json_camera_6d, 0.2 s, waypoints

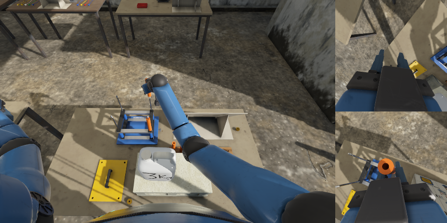R -110 -129 864, -32 -2 95, 87 -40 29, 25. L -732 35 674, -19 53 83, 88 -28 38, 40. Base. Head 0 54. Camera 979, 0 -58 -81
{"right": {"position": [-0.110, -0.129, 0.864], "rotation": [-0.371, -0.918, -0.141, 0.872, -0.396, 0.287], "gripper": 0.025}, "left": {"position": [-0.732, 0.035, 0.674], "rotation": [-0.433, -0.800, 0.415, 0.881, -0.278, 0.383], "gripper": 0.040}, "base": [0.000, 0.000, 0.000], "head": [0.001, 0.948]}

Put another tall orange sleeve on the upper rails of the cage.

{"right": {"position": [-0.110, -0.126, 0.868], "rotation": [-0.370, -0.918, -0.142, 0.872, -0.396, 0.287], "gripper": 0.000}, "left": {"position": [-0.732, 0.035, 0.674], "rotation": [-0.433, -0.800, 0.415, 0.881, -0.278, 0.383], "gripper": 0.040}, "base": [0.000, 0.000, 0.000], "head": [0.001, 0.948]}
